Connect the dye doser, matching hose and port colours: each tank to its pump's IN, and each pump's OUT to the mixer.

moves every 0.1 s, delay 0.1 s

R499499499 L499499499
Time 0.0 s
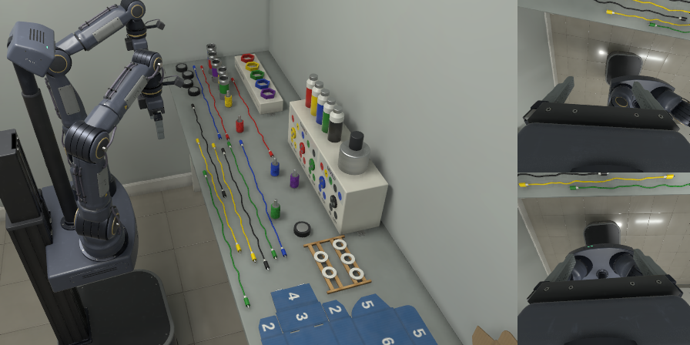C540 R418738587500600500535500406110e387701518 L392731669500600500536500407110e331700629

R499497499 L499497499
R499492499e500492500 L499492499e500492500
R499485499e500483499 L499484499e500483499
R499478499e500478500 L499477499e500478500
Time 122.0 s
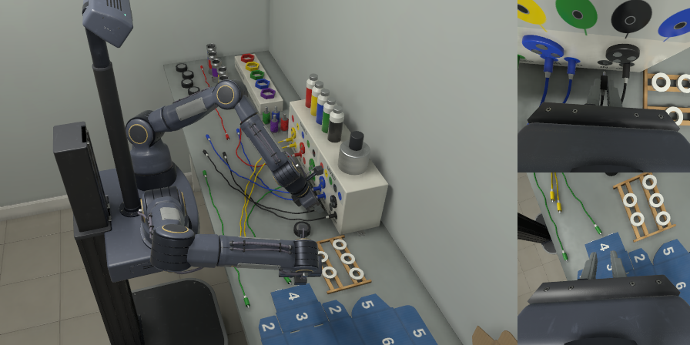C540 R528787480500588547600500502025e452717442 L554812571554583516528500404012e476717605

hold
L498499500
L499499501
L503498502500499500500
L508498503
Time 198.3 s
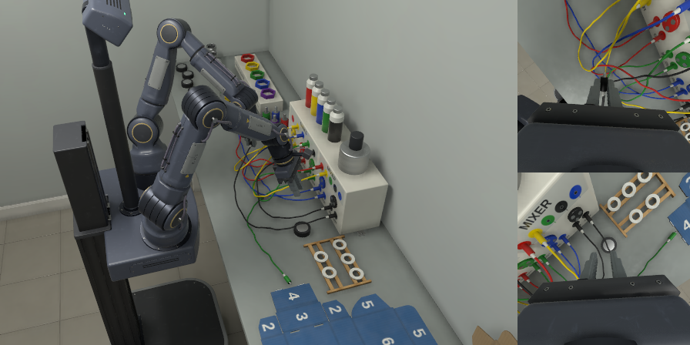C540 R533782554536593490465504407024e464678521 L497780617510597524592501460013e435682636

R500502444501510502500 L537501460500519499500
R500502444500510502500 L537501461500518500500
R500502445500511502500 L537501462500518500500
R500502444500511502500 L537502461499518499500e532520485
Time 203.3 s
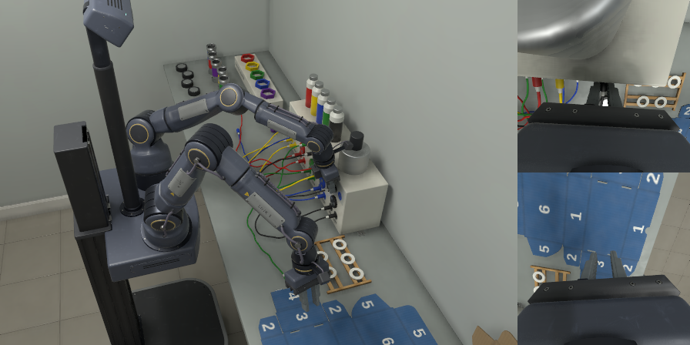C540 R536788453514597478416500446024e469684491 L561788569525597507529500404013e478721605

hold
hold
R499500502 L498497500
R497503510500501500500 L496487500e499497501
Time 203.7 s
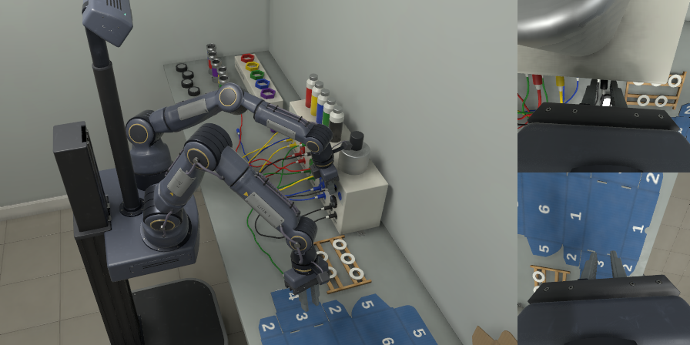C540 R536788453514597478416500446024e470684492 L560788569524597508529500404024e478721605

R494507520 L493475500e496491503
R491512530499502500500 L488466505500499499500e492482506
R489515537499503500500 L483463511501497499500e488476512
R488517542500503500500 L479474527501494499500e485473524
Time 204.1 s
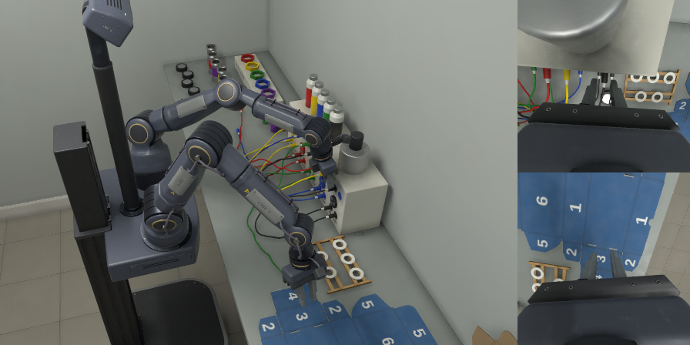C540 R533792462514596477415500448024e470683496 L557777570525596508530500405024e474713608

R488518543 L477488542501492499500e482472535
R488519543500502500500 L476499551501491499500
R488518543500503500500 L477500550501491499500
R487519543500503500500 L477502550501490500500
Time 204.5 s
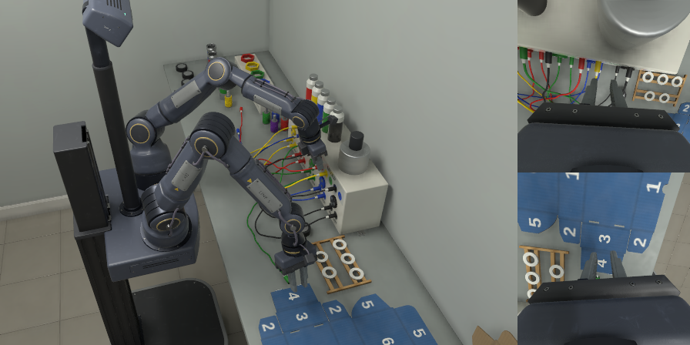C540 R529799478513596477413500451024e472682503 L549772585526596512539501408024e468704620

R488520541500502500500 L477502550501490500500
R489521538500502500500e514508526 L476503551502490499500
R491520533e513509524 L477504550502490499500
R493518523501501500500 L477504550502490499500
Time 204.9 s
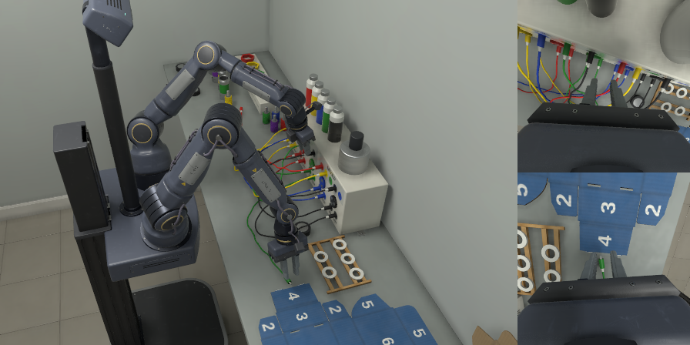C540 R525808496512596476411500454024e477684515 L539774606525595517552502415024e458696632

R496514512 L478504549501491499500e479492523
R497508505 L477505550501490499500e478493523
L477505550501490499500
L477505549502490499500
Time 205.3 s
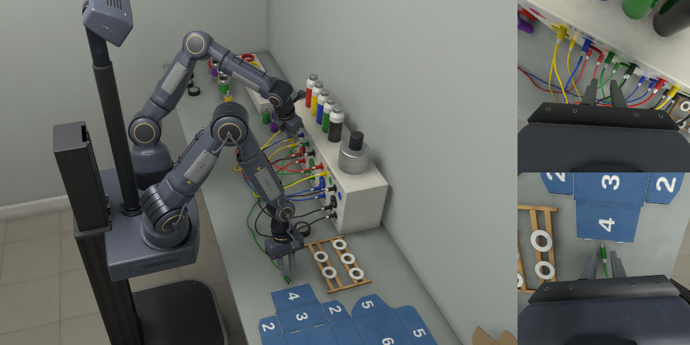C540 R523814502512597477411500455024e481687521 L529776627523595523564503423024e448692642

L477505550502490499500
L478506549502490499500
L478506549501490499500
L478506550501490499500
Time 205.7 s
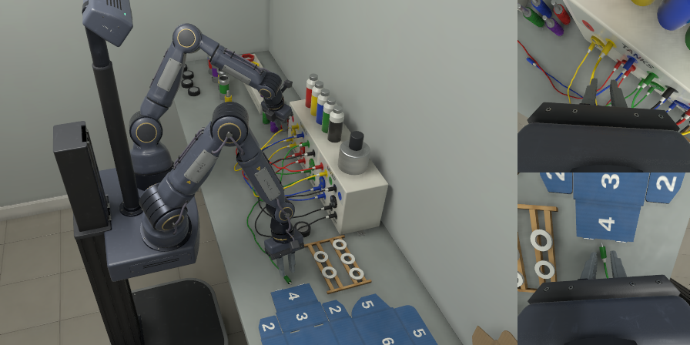C540 R523814502512597477411500455024e481687521 L520779648521594528575503434024e439689647

L477505550502490499500
L477506548502490499500e487501512
L477507550502490499500
L478507549501490499500
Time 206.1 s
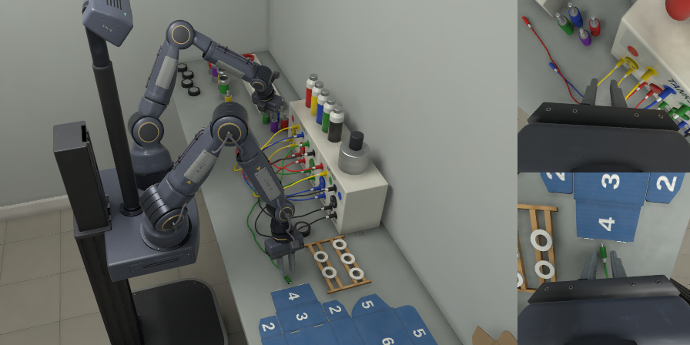C540 R523814502512597477411500455024e481687521 L511781670518593533584503446024e432688652

L478507549502490499500
L478508549502489499500
L478509549502489499500
L478510548502490499500
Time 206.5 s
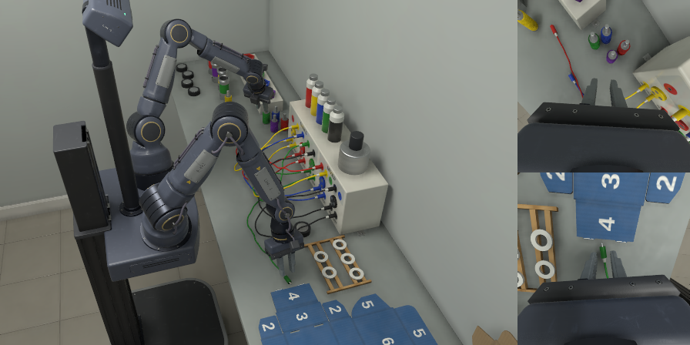C540 R523814502512597477411500455024e481687521 L500786694513592538592503461024e428690657

L478510547502490498500
L477511548502490498500e498511516
L478512547502490499500
L478515546502489499500
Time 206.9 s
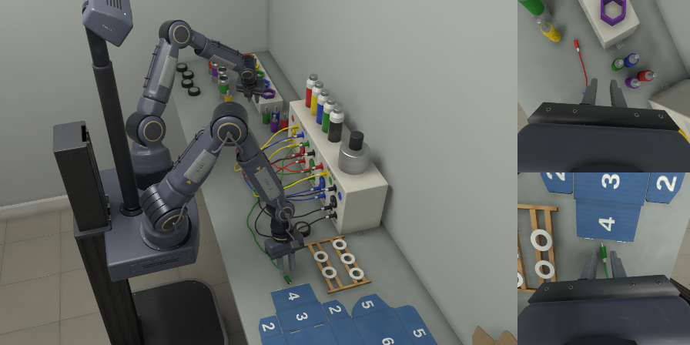C540 R523814502512597477411500455024e481687521 L492790712510591541596502473024e427692661

L478517546502489499500
L479520545502489499500
L480523542502489499500
L483529535502489499500
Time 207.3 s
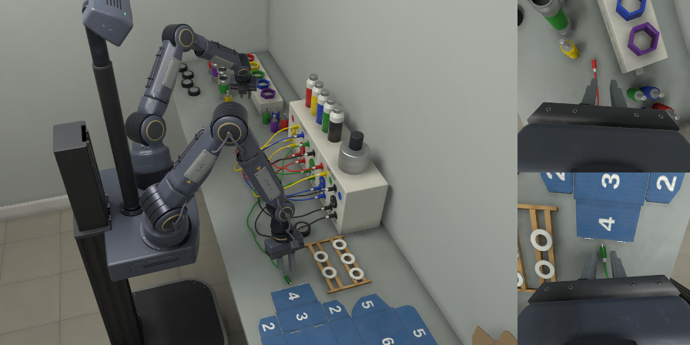C540 R523814503512597477411500455024e481687521 L483798732504589545599501489024e428700668

L488531525502490499500
L493528513502493499500
L497521504501496499500
L499510499
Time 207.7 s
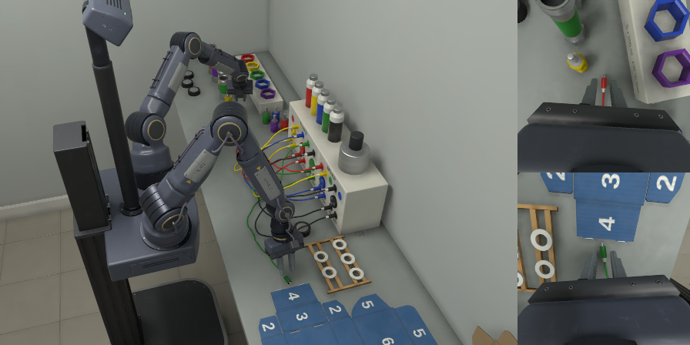C540 R523814503512597477411500455024e481687521 L477811743498588547600500504024e433709674

L499502499
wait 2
L500499499
R500500499
R500501497
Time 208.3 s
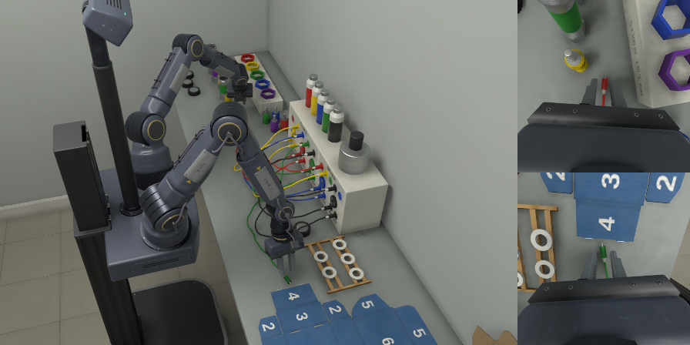C540 R523814503512597477411500455024e481687521 L477814744498588547600500505024e435711675

hold
hold
hold
L500507499e502507504
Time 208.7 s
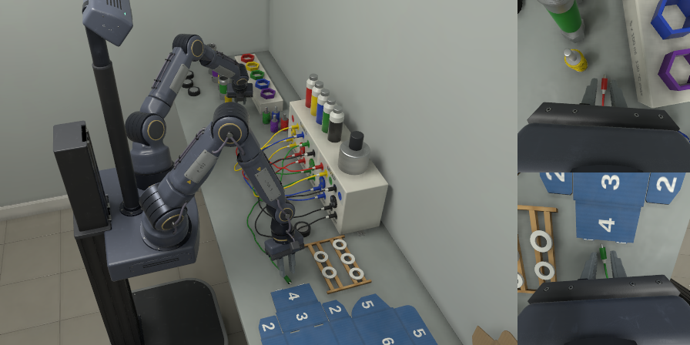C540 R523815502512597477411500455024e481688520 L477814744498588547600500505024e435711675

L501515499e505512505
L501518499e508513504
L500515500e507511503
L499512499e506509503
